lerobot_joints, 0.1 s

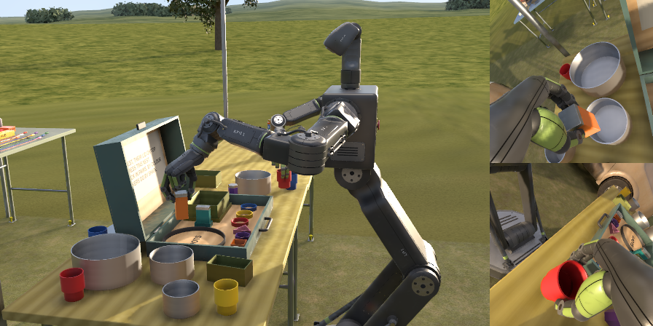R joints 77 83 -98 112 120 -66 -90, 302 -310 112, 0 0 -100, -28 96 0, 55, tips 15 13 124, 23 83 125, 7 83 125, -10 42 56, -22 41 51. L joints 46 83 -40 113 57 -78 59, 454 452 241, 0 -1 -100, -87 -50 0, 29, tips 15 -24 124, 23 -68 125, 6 -68 125, -10 -43 56, -22 -42 51. Torso joints 445. Base. Camera -69 1691 668, 25 -94 -24, -97 -26 -2
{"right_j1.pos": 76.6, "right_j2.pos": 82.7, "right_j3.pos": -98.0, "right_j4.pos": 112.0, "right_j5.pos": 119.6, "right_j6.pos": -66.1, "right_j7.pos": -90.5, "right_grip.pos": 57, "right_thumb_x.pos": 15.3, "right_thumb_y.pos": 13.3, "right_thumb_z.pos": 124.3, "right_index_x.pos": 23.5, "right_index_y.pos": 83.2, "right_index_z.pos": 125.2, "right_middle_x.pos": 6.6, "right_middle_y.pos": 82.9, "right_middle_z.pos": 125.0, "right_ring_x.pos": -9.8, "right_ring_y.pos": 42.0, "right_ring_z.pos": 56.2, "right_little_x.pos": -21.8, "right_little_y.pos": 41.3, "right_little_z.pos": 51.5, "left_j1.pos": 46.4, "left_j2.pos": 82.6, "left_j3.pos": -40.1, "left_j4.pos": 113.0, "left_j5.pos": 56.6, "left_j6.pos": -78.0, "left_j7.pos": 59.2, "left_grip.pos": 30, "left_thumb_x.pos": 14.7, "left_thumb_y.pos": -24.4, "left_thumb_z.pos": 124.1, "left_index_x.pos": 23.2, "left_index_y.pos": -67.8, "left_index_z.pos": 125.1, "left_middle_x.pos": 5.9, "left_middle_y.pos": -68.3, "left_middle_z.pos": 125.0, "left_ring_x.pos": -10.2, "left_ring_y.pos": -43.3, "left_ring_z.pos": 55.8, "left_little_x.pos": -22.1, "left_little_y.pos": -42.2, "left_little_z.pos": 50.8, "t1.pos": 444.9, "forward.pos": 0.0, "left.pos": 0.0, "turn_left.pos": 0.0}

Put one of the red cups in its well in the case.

{"right_j1.pos": 78.9, "right_j2.pos": 81.2, "right_j3.pos": -95.1, "right_j4.pos": 117.4, "right_j5.pos": 117.8, "right_j6.pos": -63.1, "right_j7.pos": -76.4, "right_grip.pos": 42, "right_thumb_x.pos": 16.1, "right_thumb_y.pos": 29.4, "right_thumb_z.pos": 122.2, "right_index_x.pos": 22.6, "right_index_y.pos": 74.6, "right_index_z.pos": 124.6, "right_middle_x.pos": 6.5, "right_middle_y.pos": 74.5, "right_middle_z.pos": 123.9, "right_ring_x.pos": -9.8, "right_ring_y.pos": 42.2, "right_ring_z.pos": 55.7, "right_little_x.pos": -21.5, "right_little_y.pos": 41.3, "right_little_z.pos": 51.5, "left_j1.pos": 46.4, "left_j2.pos": 82.5, "left_j3.pos": -40.1, "left_j4.pos": 113.0, "left_j5.pos": 56.6, "left_j6.pos": -78.0, "left_j7.pos": 59.1, "left_grip.pos": 15, "left_thumb_x.pos": 15.4, "left_thumb_y.pos": -41.4, "left_thumb_z.pos": 120.1, "left_index_x.pos": 22.6, "left_index_y.pos": -59.4, "left_index_z.pos": 123.3, "left_middle_x.pos": 5.6, "left_middle_y.pos": -59.9, "left_middle_z.pos": 122.2, "left_ring_x.pos": -10.6, "left_ring_y.pos": -42.7, "left_ring_z.pos": 55.6, "left_little_x.pos": -21.7, "left_little_y.pos": -42.2, "left_little_z.pos": 50.7, "t1.pos": 444.9, "forward.pos": 0.0, "left.pos": 0.0, "turn_left.pos": 0.0}
